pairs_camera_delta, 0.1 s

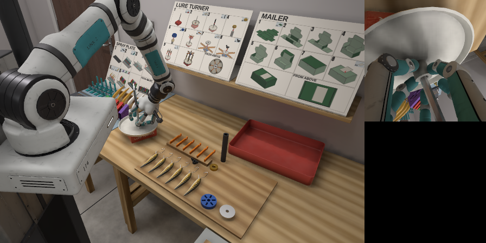R -212 -9 1199, -56 61 56, -79 -60 -13, 44, tips 0 -30 146, 19 -7 148, 17 24 147, -18 24 147, -19 -5 148. Base. Camera 1561, -1 -83 -56

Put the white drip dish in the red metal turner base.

position x=-1 y=+1 z=+0 rotation rx=+0.0 ry=+0.0 rz=-0.1 grip=-1 thumb thumb_x=+0 thumb_y=+0 thumb_z=+0 index index_x=-2 index_y=+2 index_z=-1 middle middle_x=+0 middle_y=+0 middle_z=+0 ring ring_x=+0 ring_y=+0 ring_z=+0 little little_x=+3 little_y=+0 little_z=-1 | base forward=+0 left=+0 turn_left=+0.0
